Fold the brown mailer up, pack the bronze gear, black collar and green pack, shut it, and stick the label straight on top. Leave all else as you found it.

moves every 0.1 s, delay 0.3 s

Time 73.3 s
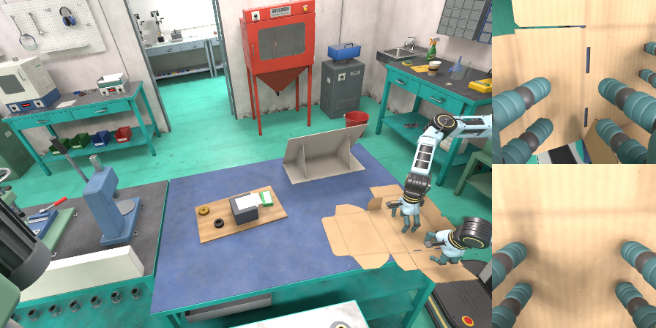C536 R637731432500600500499500600070t518457631i519543631m481542631r481457631e684654488 L638717387499592540498460592035t518526631i519475631m481475631r481526631e699652319

Rm500500501 L466524489505499501500
Ri500496501 L483528495
L495522500
Rt500499500
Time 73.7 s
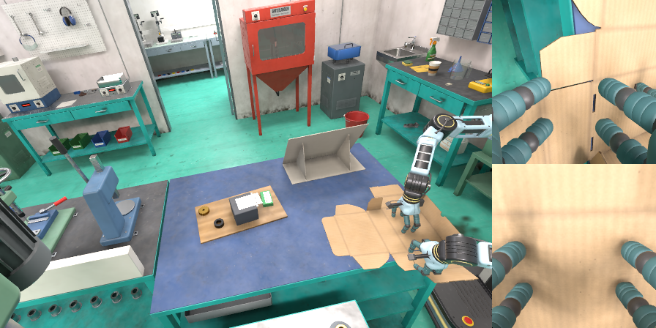C536 R637731432500600500499500600071t519456631i519543631m481543631r481457631e684654488 L621717380500587549499451587035t518526631i519475631m481475631r481526631e693657326

Rm500500501
Rt499499501 L500502501
hold
hold
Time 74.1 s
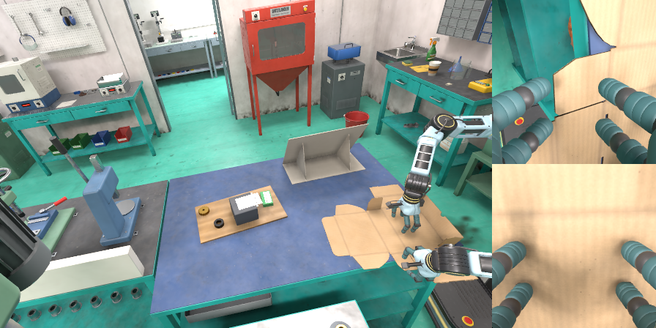C536 R637731432500600500499500600071t519457631i519543631m481543631r481457631e684654488 L618723379499586550498450586035t518526631i519475631m481475631r481526631e691662330

R501510501500499500500
Ri500497500m500499500r500501500
Rt500504500i500493500m500494500r500507500 L499501501
Rt500507499i500489499m500489499r500512499
Rr500512500
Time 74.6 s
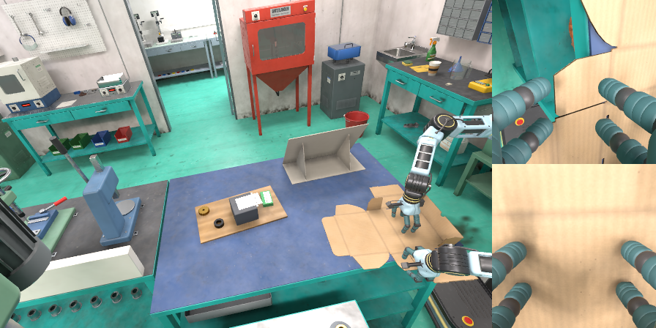C536 R637731432500600500499500600070t519457631i519543631m481543631r481456631e684654488 L618724379498587550498450587035t518526631i519475631m481475631r481526631e691662330

Ri500490500m500490500r500510500
Rt500503500i500495500m500494500r500506500
Rt500500501i500498501m500497501r500504501
Rt500499501i500499501m500499501r500503501
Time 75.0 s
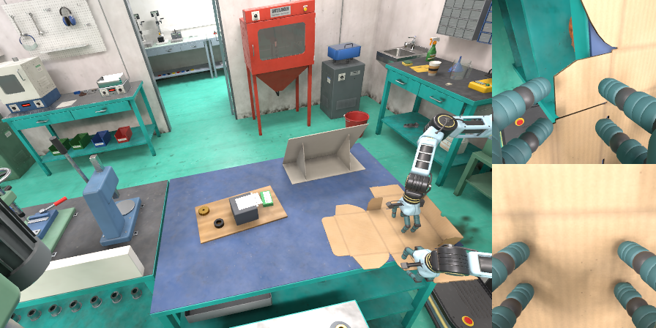C536 R637731432500600500499500600064t519460631i519540631m481540631r481459631e684654488 L618724379498586550498450586035t518526631i519475631m481475631r481526631e690662330

R502505501t500498501i500500501r500502501 L500509502
R501497501t500496500i500503500m500502500r500499500 L500524504
R508492502t500494500i500506500m500506500r500497500 L500532506500501499500
R519489504t500493500i500507500m500507500r500495500 L500528506
R531490506r500496500e504483518 L502516509
R538497508 L503506513
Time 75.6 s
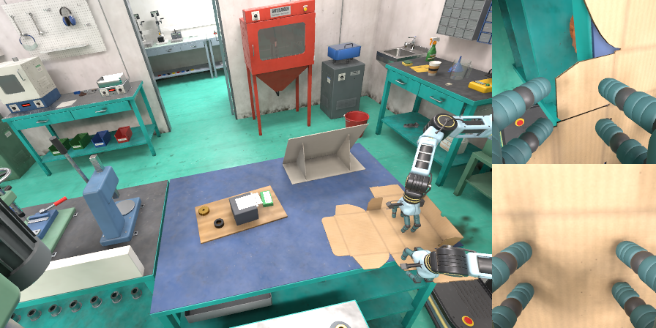C536 R637731432500600500499500600062t519461631i519539631m481539631r481458631e684653488 L618727380499587550498450587035t518526631i519475631m481475631r481526631e690663330

R533505507 L502500517
R520512505 L500498519
R508514502 L499492518
R503513501 L500484514
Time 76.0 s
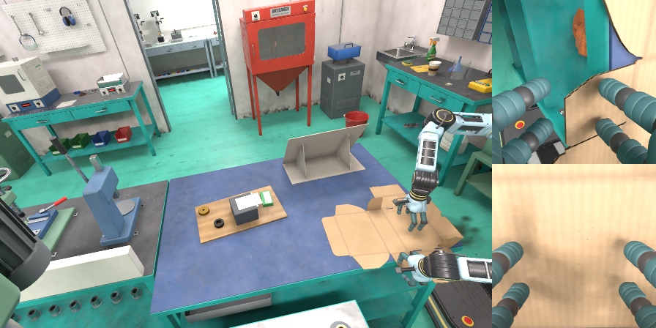C536 R645729433499600500498500600075t519454631i519546631m481546631r481454631e685649494 L617734382500586550498450586035t518526631i519475631m481475631r481526631e689667333

R502511501 L501479513
L500481515
L499482519
Rt500498500r500498500 L498479522e494487510
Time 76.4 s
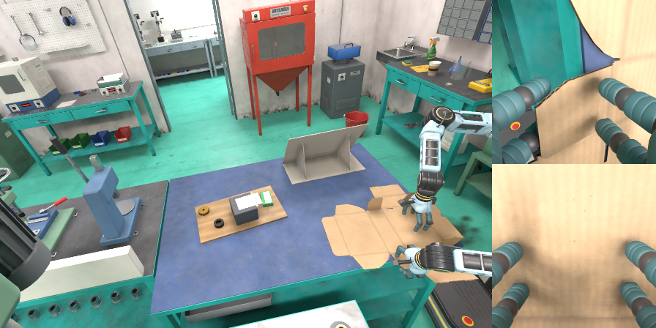C536 R649731434500600500498500600076t519454631i519546631m481546631r481454631e686648496 L617732388500587550499450587035t518526631i519475631m481474631r481526631e688666335

L499477525
Rm500499501r500498501 L498479530
L498486535i500501500
Rr500498501 L498495538
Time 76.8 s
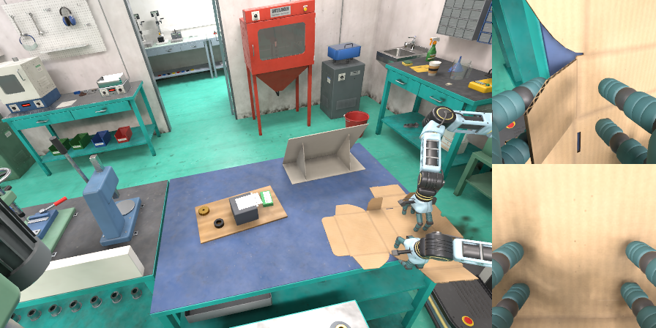C536 R649731434500600500498500600076t519455631i519547631m481547631r481455631e686649496 L618725393500587550499450587036t518526631i519474631m481474631r481526631e687662337

Rt499498501 L498504537
L499513533i500502500
Rr500497501 L499517526m500502500
L499518518m500501500
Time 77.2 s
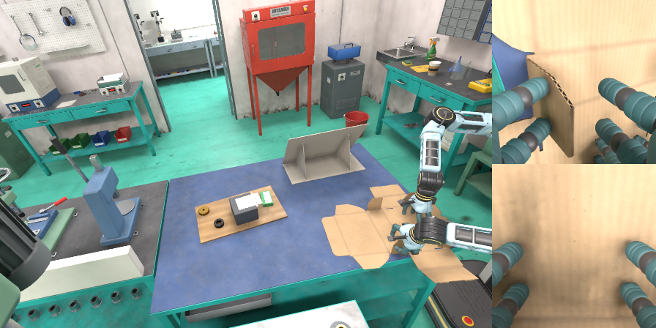C536 R649731434500600500498500600076t519454631i519546631m481546631r481454631e686649496 L617720404500587550499450587036t518526631i519473631m481474631r481526631e685659342

L500514511i500502500
Lm500499500
L495502498500500504500
Rt500498500i500501501 L485496490501500510500
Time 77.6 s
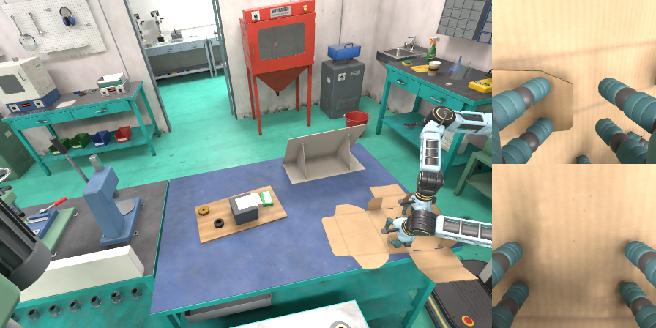C536 R649731434500600500498500600076t519454632i519546631m481546631r481454631e686649496 L617724413500587550499450587035t518526631i519475631m481475631r481526631e683662349

Rr500497500 L477492484502500515500i500499500
Rm500500501 L472490481503501518500
L471490480503501519500
Rt500498499 L470490481503501520500
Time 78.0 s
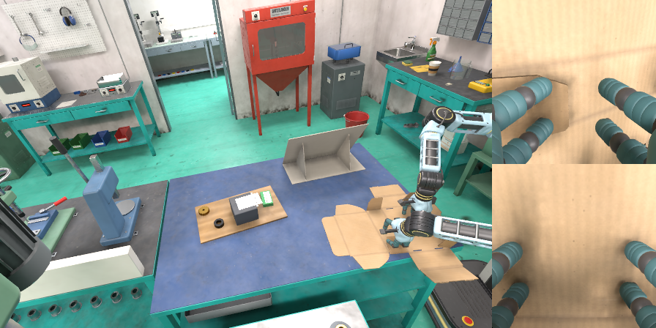C536 R649731434500600499498501600076t518454632i519546631m481546631r481454631e686649496 L616726414496586550500450586034t518526631i519476631m481475631r481526631e683663349

L476492484503500516500
L487495490502500510500
Rt500501500i500501500 L499497496501499505500
Rr500496500 L508496500500500503500
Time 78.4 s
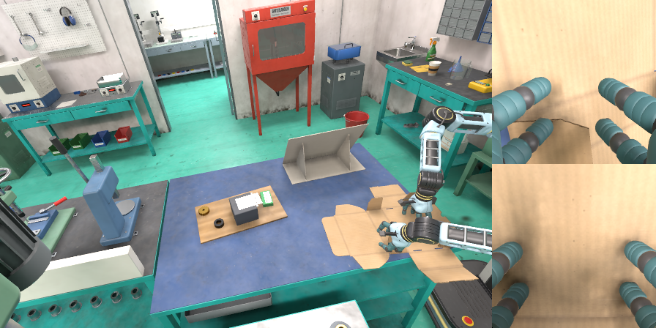C536 R649731434500600500498500600076t519454631i519546631m481546631r481454631e686649496 L606722408479582554512448584035t518526631i519475631m481475631r481526631e684663344

L515493501500500504500
L519489502500500506500
Rt500501500 L522485501499500509500
L525483502499500510500
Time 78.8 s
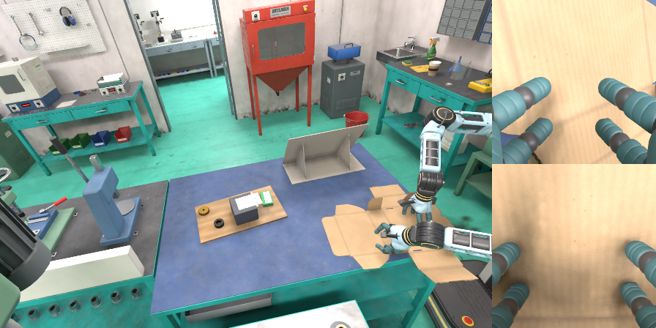C536 R649731434500600500498500600078t519453631i519546631m481546631r481454631e685649495 L603721405472578555517447583035t518526631i519475631m481475631r481526631e685663341

Rr500495500 L528484502499500511500m500501500e517478474
L531486503500500512500e518477476
Rt500502501 L533489503500500512500
L534493503500500512500
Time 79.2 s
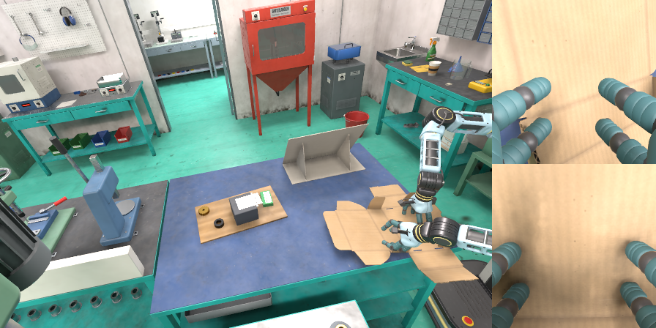C536 R649731434500600500498500600078t519453631i519547631m481547631r481455631e685649495 L609716405464576555522450584035t518526631i519475631m481474631r481526631e689658332

Rm500499500 L534497503499500512500m500501500
L535501503500500511500
Rm500499500 L534505503500500511500
L532508503500500511500m500498500
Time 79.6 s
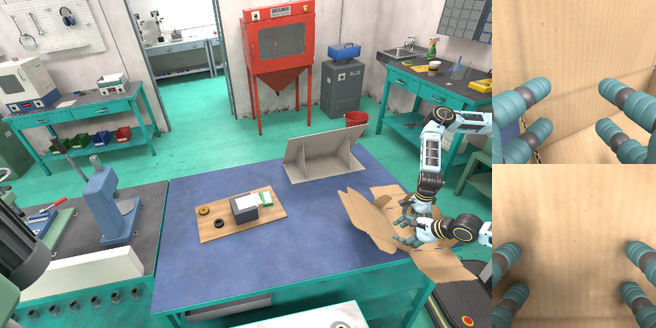C536 R649731434500600500498500600078t519453631i519547631m481547631r481454631e685649495 L618711405453569555530454584035t518526631i519475631m481475631r481526631e696650323

L527510503500500511500m500496501
L522511502500500510500
Rt500502500 L516510502500500507500m500495501
L508508501501499504500m500495501
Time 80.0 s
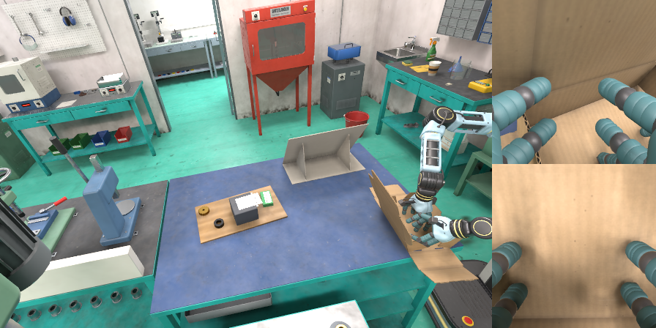C536 R649731434499600500498500600078t519453631i519547631m481547631r481453631e685649495 L629710406444562555536459584035t518526631i519475631m481478630r481526631e701651317

Rr500497501 Li500498500m500494501
Rm500498501
Li500497501m500494501
Rt500502501 Li500497501
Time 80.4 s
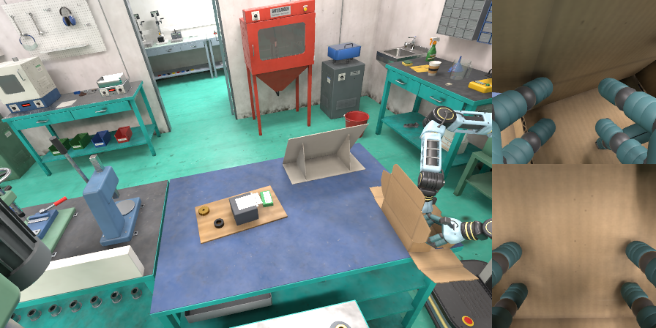C536 R650731434499600500498500600078t519453631i519547631m481547631r481453631e685649495 L636712406438556555541463584033t518526631i519476631m481477631r481526631e705658312

Li500496501m500494501
Rt500502500r500498500 L498505499
R501509501t500498500i500504500m500502501r500494500 L498507500i500496501m500494501
R501501501t500497500m500503501 L499507500
R501490501i500505500r500493500 L500507501i500495501
